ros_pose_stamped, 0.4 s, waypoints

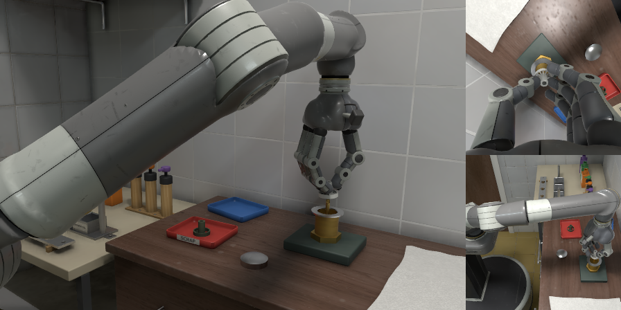R 676 -188 152, 0 0 -100, -72 70 0, 12, tips 0 -17 175, 30 15 177, 0 18 178, -30 15 177. Base. Camera -94 -497 369, 80 57 -20, 58 -81 1
pose: {position: {x: 0.6759, y: -0.1877, z: 0.1520}, orientation: {x: 0.389, y: -0.921, z: 0.000, w: 0.001}}
gripper: {position: 0.0117}
thumb: {thumb_x: 0.0000, thumb_y: -0.0172, thumb_z: 0.1750}
index: {index_x: 0.0303, index_y: 0.0150, index_z: 0.1774}
middle: {middle_x: 0.0000, middle_y: 0.0179, middle_z: 0.1782}
ring: {ring_x: -0.0303, ring_y: 0.0152, ring_z: 0.1774}
base: {forward: 0.0000, left: 0.0000, turn_left: 0.000}

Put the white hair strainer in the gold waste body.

pose: {position: {x: 0.6761, y: -0.1877, z: 0.1449}, orientation: {x: 0.389, y: -0.921, z: 0.001, w: 0.001}}
gripper: {position: 0.0000}
thumb: {thumb_x: 0.0000, thumb_y: -0.0142, thumb_z: 0.1740}
index: {index_x: 0.0303, index_y: 0.0152, index_z: 0.1773}
middle: {middle_x: 0.0000, middle_y: 0.0137, middle_z: 0.1769}
ring: {ring_x: -0.0303, ring_y: 0.0158, ring_z: 0.1773}
base: {forward: 0.0003, left: 0.0000, turn_left: 0.000}
